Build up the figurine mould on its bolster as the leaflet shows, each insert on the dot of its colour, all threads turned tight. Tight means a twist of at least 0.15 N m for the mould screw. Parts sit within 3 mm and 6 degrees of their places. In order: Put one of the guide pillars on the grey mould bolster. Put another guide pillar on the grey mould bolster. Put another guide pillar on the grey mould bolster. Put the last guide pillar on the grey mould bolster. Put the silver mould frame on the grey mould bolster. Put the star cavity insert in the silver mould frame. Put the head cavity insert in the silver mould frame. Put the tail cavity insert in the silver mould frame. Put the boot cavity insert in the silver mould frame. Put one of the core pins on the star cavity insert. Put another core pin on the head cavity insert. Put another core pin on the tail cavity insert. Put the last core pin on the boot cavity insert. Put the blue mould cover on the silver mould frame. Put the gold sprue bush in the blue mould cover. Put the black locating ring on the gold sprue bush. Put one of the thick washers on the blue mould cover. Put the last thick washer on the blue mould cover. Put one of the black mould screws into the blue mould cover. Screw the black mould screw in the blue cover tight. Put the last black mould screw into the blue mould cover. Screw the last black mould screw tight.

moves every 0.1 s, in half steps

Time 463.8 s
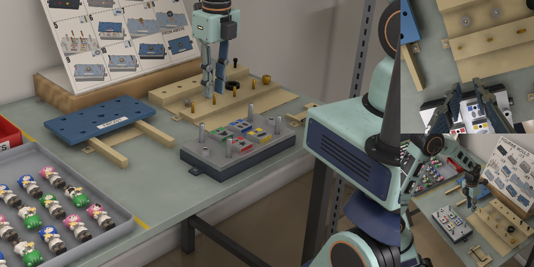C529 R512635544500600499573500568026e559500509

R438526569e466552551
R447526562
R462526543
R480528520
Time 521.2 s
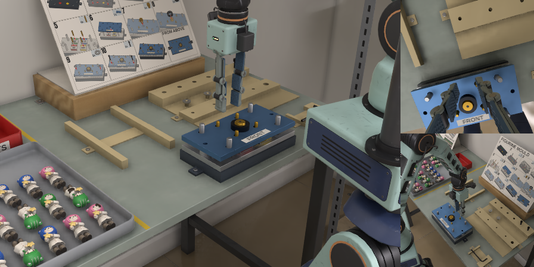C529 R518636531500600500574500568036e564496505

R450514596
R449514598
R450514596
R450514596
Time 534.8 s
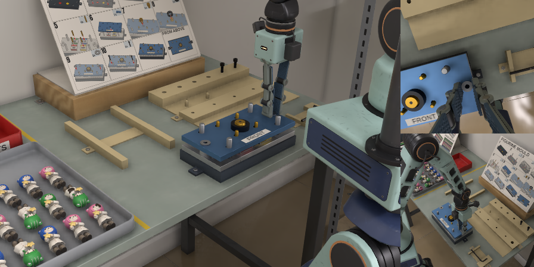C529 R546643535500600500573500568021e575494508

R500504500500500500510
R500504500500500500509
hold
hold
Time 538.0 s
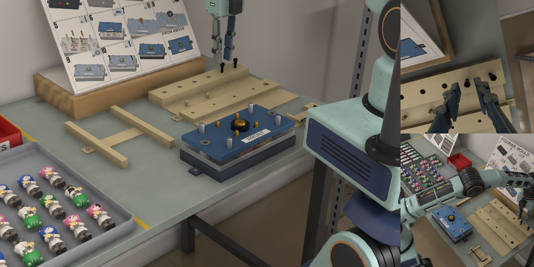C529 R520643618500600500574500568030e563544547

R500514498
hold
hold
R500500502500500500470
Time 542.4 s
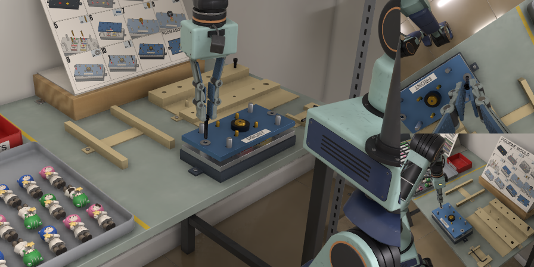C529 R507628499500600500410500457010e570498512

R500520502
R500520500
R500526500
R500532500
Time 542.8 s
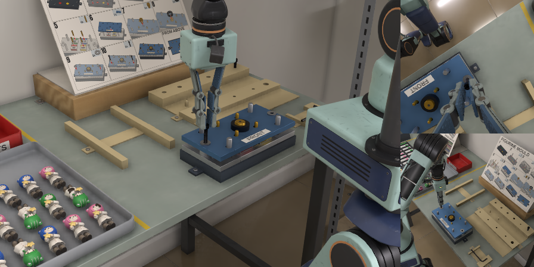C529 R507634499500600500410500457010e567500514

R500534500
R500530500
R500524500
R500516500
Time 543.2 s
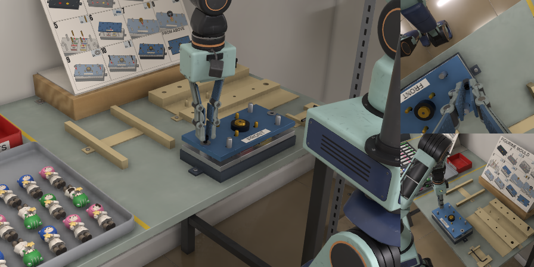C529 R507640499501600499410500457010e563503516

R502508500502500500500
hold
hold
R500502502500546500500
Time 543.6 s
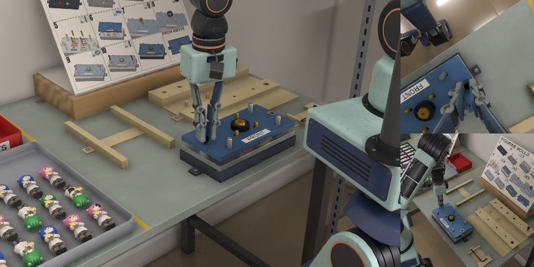C529 R507640499500600500410500457010e562503516

R500502500500590500500
R500502500500606500500
R500502500500608500500
R500502500500610500500
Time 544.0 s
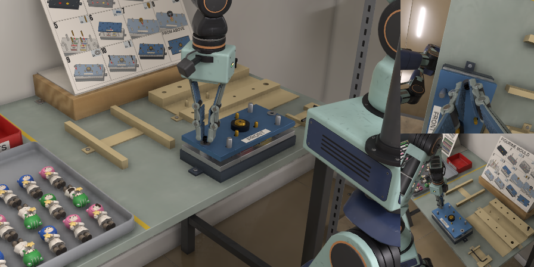C529 R507640499500600500407500538010e559500508

R500502502500610500500
R498502502500610500500
R498502502500608500500
R498502502500608500500
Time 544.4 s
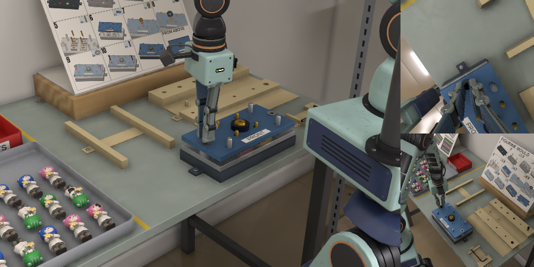C529 R507640499500600500455500589010e556497500

R498502502500608500500
R498502502500610500500
R498502502500610500500
R500502502500608502500
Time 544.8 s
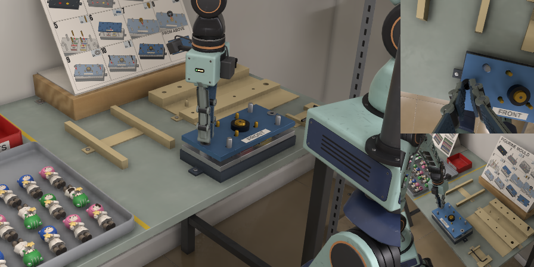C529 R507640499500600500534500594010e554496493

R500502502500608502500
R500502502500608500500
R500502502500608500500
R500502502500608500500
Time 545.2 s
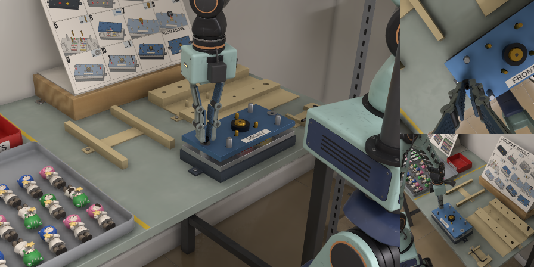C529 R507640499500600500595500531010e551495486

R500502502500608500500
R500502502500608500500
R500502502500606500500
R500502502500610502500
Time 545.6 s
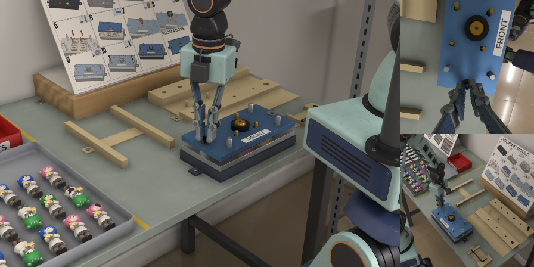C529 R507640499500600500588500452010e549496480

R500502502500608502500
R500502502500608500500e490504475
R500502502500600500500
R500502502500562500500
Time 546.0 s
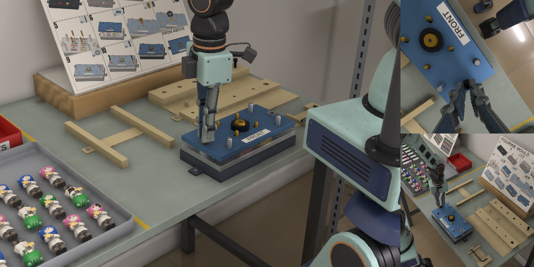C529 R507640499500600500532500405010e547496474

R500502502500524500500
hold
hold
R500502502500500500510
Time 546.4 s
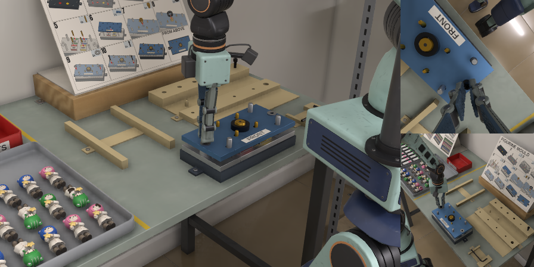C529 R507640499500600500527500404010e547496473

hold
hold
hold
R500500500500474500500
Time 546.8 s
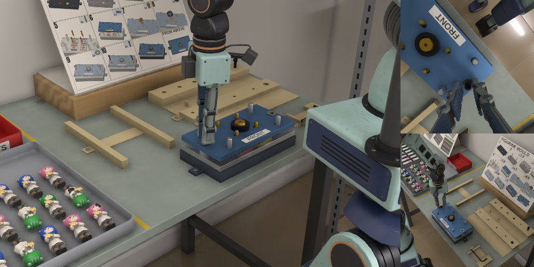C529 R507641499500600500527500404021e546496473

R500500498502426500500
R500500498502396500500
R500500498500386498500
R500500500500384498500
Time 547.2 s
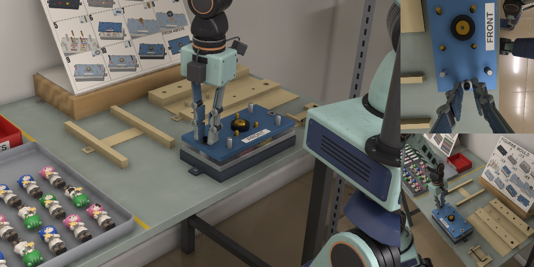C529 R507641499500600500582500442021e548496478

R498500502500384500500
R500500500500386500500
R500498500500386500500
R500498500500386500500
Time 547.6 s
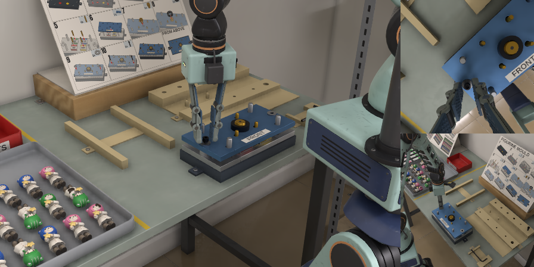C529 R507640499500600500593500536021e551495485

R500500500500386500500
R500502500500386498500
R500500500500386498500
R500500502500386500500
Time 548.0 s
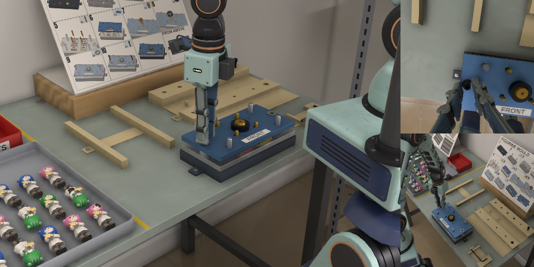C529 R507640499500600500532500595021e553496492

R502500502500386500500
R500500500500386500500
R500500500500388500500
R500500500500386500500
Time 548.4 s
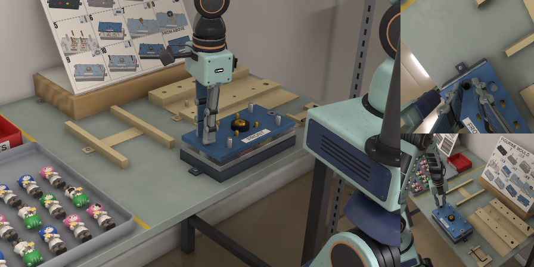C529 R507640499500600500448500585021e556497499

R500500500500386500500
R500500500500386500500
R500500500500384500500
R500500500500386500500
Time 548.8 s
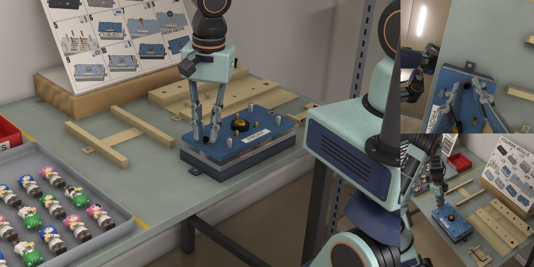C529 R507640499500600500401500516021e559500508

R500500500500386500500e516520548
R500500500500386500500
R500502500500386500500
R500502500500410500500
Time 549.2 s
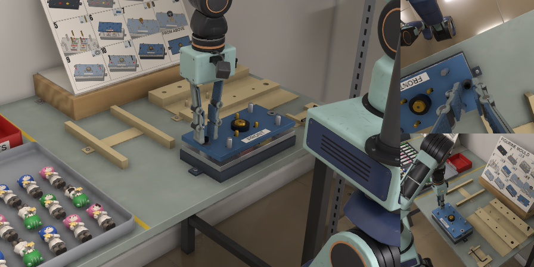C529 R507640499500600500423500436021e563505518

R500500500500458500500
R500500500500490500479
hold
hold
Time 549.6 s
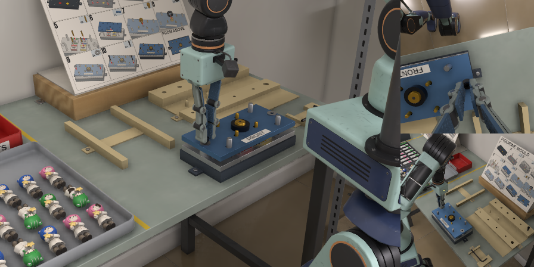C529 R507640500500600500430500428012e563506520

hold
hold
hold
R502500500500526500500
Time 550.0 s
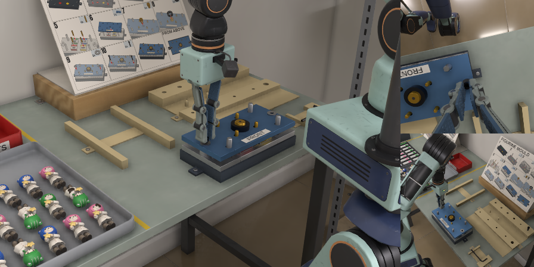C529 R507640499500600500430500429011e563506520

R502500500500572500500
R502500500500604500500
R502500500500616500500
R500500500500616500500
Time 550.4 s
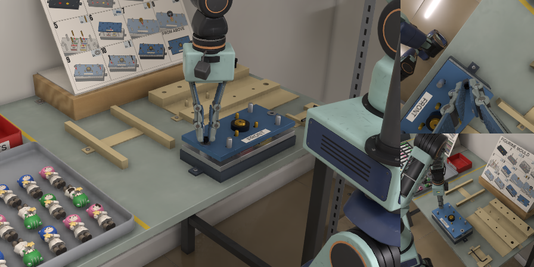C529 R507640500500600500400500500010e561502512

R500500500500616500500
R500500500500614498500
R498500500500614498500
R498500500500614500500
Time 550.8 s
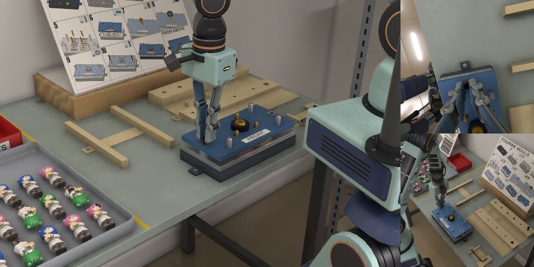C529 R507640499500600500436500576010e557498503

R498500500500614500500
R498500500500614500500
R498500500500614500500
R498500500500614500500
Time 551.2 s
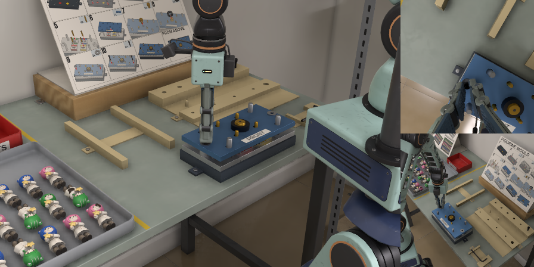C529 R507640499500600500506500600010e554497495

R498500502500614500500
R498500502500616500500
R498500502500614500500
R498500502500614502500
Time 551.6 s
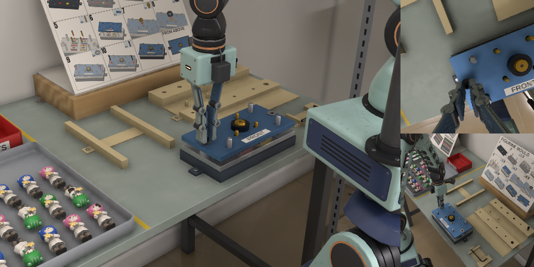C529 R507640499500600499586500551010e552496488

R498500502502614500500
R500500502500616500500
R500500502500616500500
R500502502502614500500
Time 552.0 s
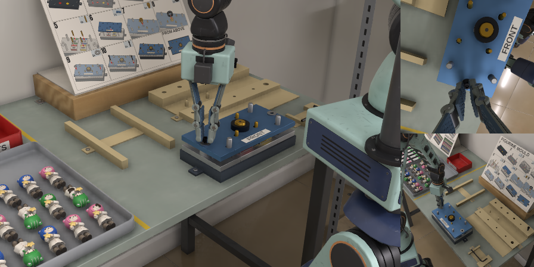C529 R507641499500600499594500466010e549496481

R500502502502614500500e490502473
R502502502500614500500
R502502500500614500500
R502502500500588500500
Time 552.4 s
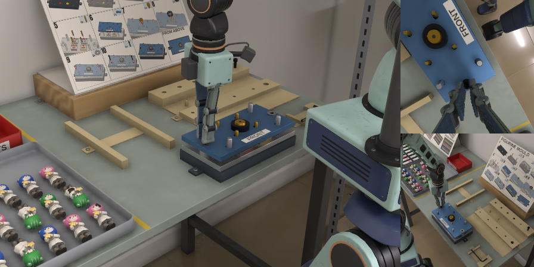C529 R507641499500600500545500411010e547496475

R502502500500544500500
hold
hold
R502502500500498500510
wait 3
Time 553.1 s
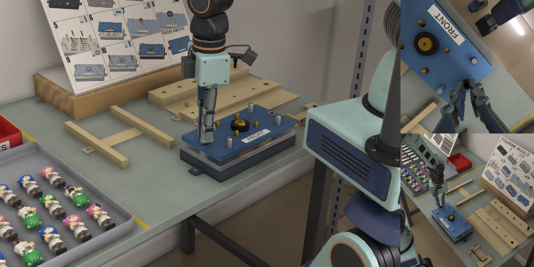C529 R507641499500600500527500404010e546496474

hold
hold
hold
hold
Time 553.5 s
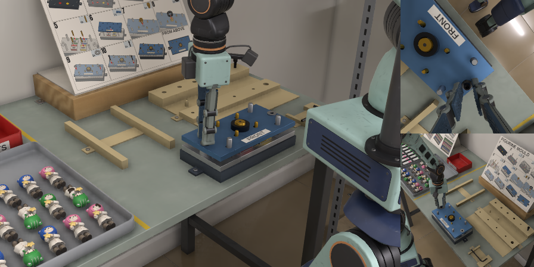C529 R507641499500600500527500404021e546496474

R500500500500492500500
R500498500500452500500
R500498500502408500500
R500500500502388500500
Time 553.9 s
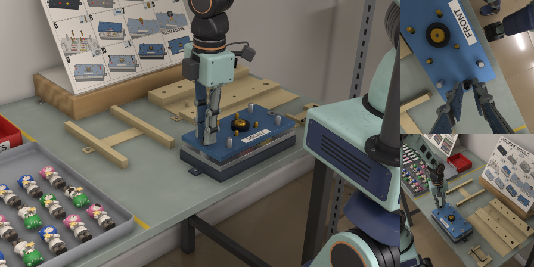C529 R507641499500600500560500420021e548496476

R498500500500386498500
R498500502500386498500
R500500502500386500500
R502500500500384500500
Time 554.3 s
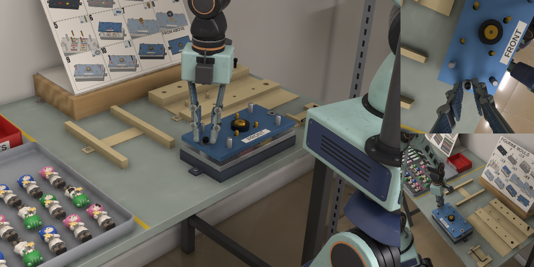C529 R507641499500600500600500494021e550496483

R500498500500386500500
R500500500500388500500
R500500500500388500500
R500500500500386498500
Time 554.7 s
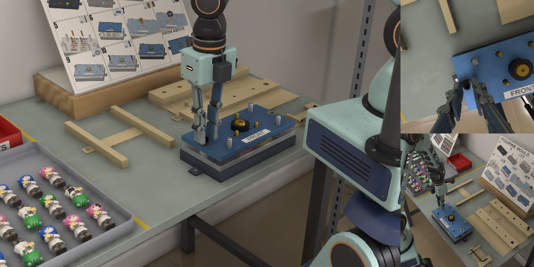C529 R507641499500600500576500565021e553496490

R500500500500386500500
R500500500500386500500
R502500500500388500500
R500500500500388500500
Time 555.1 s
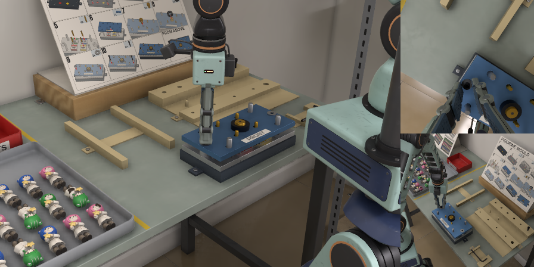C529 R507640499500600500489500599021e555497497

R500502500500386500500
R500500500500386500500
R500500502500384500500
R500500502500386500500
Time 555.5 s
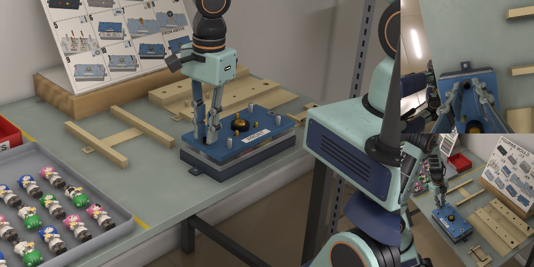C529 R507640499500600500417500556021e558499505

R500500500500386500500
R500500500500386500500
R500502500500386500500
R500502500500384500500
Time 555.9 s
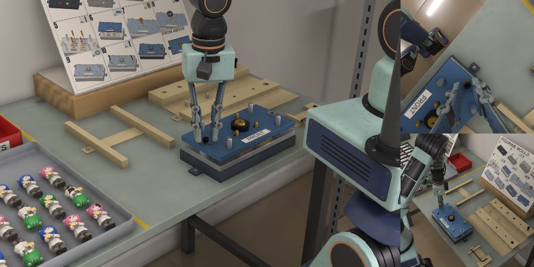C529 R507640500500600500404500472021e561503514

R500500500500394502500
R500500500500436502500
R500500500500478500479
R500500498
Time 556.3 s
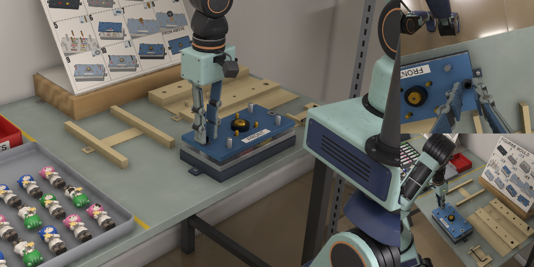C529 R507640500500600500430500429018e563506520

hold
hold
hold
hold
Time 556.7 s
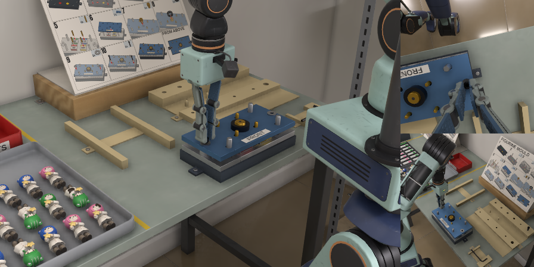C529 R507640500500600500430500429011e563506520

R502500500500508500500
R502500500500548500500
R502500500500592500500
R502500500500612498500
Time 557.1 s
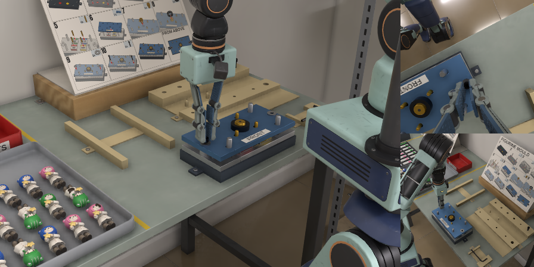C529 R507640500500600500409500458010e562503516

R500500500500614498500
R500500498500614500500
R500500498500616500500
R498500498500616500500
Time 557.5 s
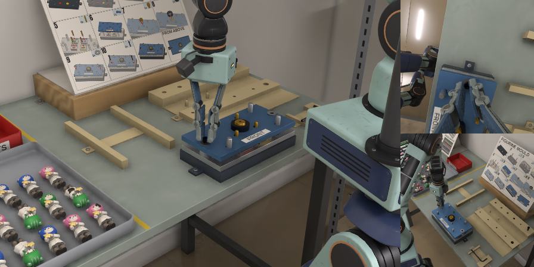C529 R507640500500600500410500543010e559499506

R498500500500614500500
R498500500500614500500
R498500500500614500500
R498500500498614500500
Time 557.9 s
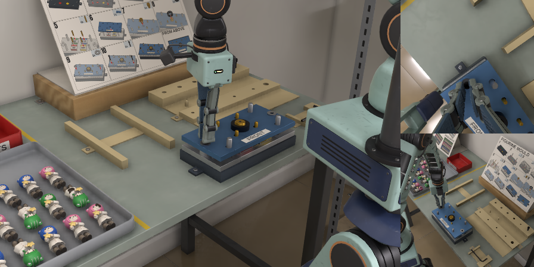C529 R507641499500600500474500597010e555497498

R496500500498614500500
R496500502500614500500
R498500502500612500500e488496473
R498500502500614500500
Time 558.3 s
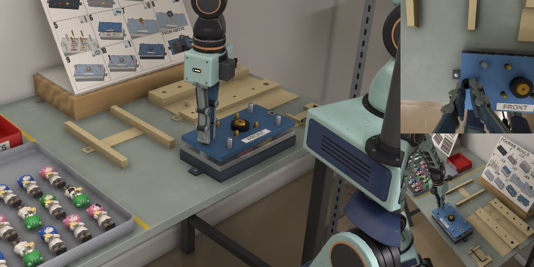C529 R507641499500600499557500582010e553496491

R498502502502614500500
R498502502502614500500
R498502502500614500500
R500502502500614500500
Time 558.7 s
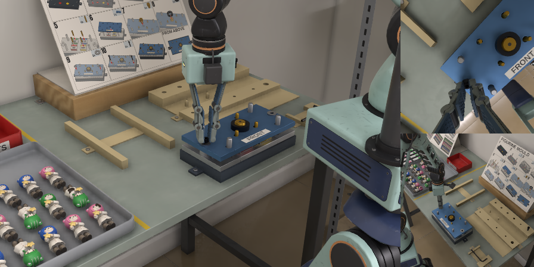C529 R507641499500600499600500510010e550496484

R500502502502614500500
R500502502502614500500
R502502502500614500500
R502502502500612500500
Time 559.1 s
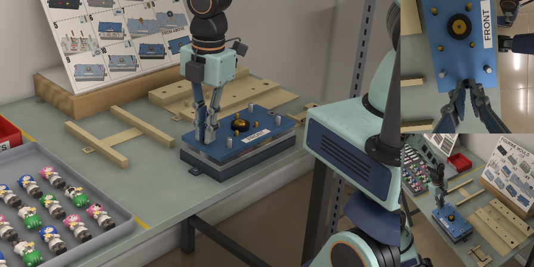C529 R507641499500600499571500430010e547496477

R502502500500606500500
R502502500502566500500
R502502500502522500500
hold
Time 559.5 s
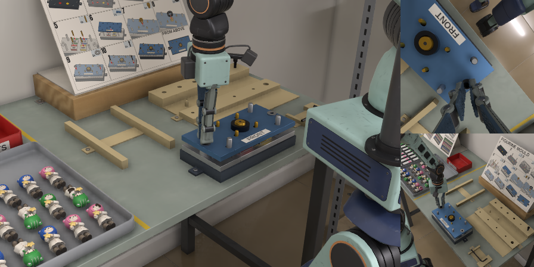C529 R507641499499600500528500404010e546496472

hold
R502502500500500498510
hold
hold
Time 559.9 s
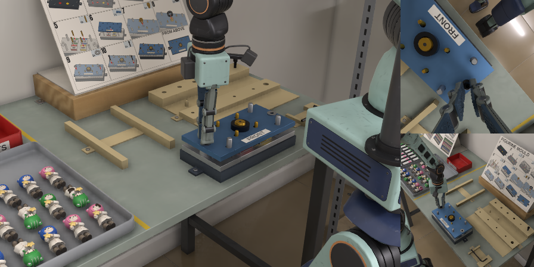C529 R507641499500600500527500404013e545497472

hold
R500500500500474500500
R500500500500428500500
R500500500500396500500
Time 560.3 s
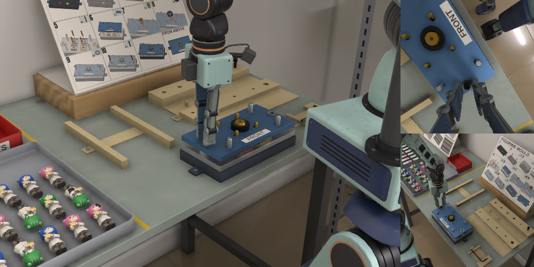C529 R507641499500600500550500413021e546496474

R500500500500386500500
R500498502500386500500
R500498502500386500500e517498542
R500500500500386500500
